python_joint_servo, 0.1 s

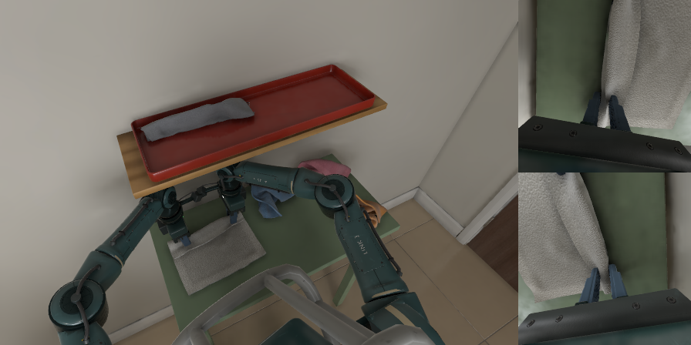R joints 99 14 -114 56 -64 78 -54, 580 -106 18, -7 8 -99, 100 1 -7, 18. L joints 95 9 -106 55 109 -81 -47, 570 51 18, -7 -9 -99, -100 -1 7, 17. Torso joints 251. Base. Camera 53 44 836, 60 -29 -75, -44 -90 -1
right.servo_j([1.726, 0.251, -1.992, 0.982, -1.111, 1.354, -0.946])
right.gripper.move(0.018)
left.servo_j([1.660, 0.164, -1.846, 0.960, 1.909, -1.406, -0.815])
left.gripper.move(0.017)
torso.move(0.251)
base.move(0.000, 0.000, 0.000)

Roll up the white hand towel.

right.servo_j([1.720, 0.244, -1.992, 0.964, -1.112, 1.355, -0.956])
left.servo_j([1.655, 0.155, -1.845, 0.936, 1.907, -1.409, -0.828])
